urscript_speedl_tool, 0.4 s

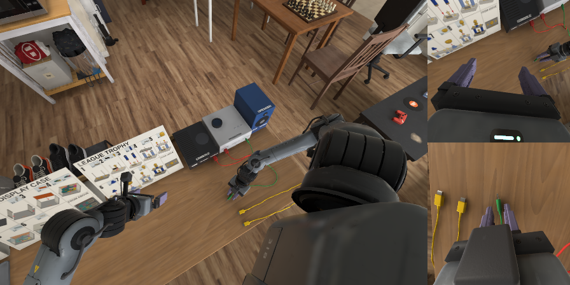R 98 946 157, -28 91 -31, -73 0 68, 25. L -230 643 106, 11 90 41, 99 -7 -12, 94. Base. Camera 980, 0 90 44, 100 0 0

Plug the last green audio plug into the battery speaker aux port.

speedl(in_tool([-0.001, 0.001, 0.038, 0.00, 0.00, 0.00]), a=5) # right
rq_move(186) # right
speedl(in_tool([0.000, 0.000, 0.000, 0.00, 0.00, 0.00]), a=5) # left
rq_move(0) # left
set_base([0.000, 0.000, 0.000])
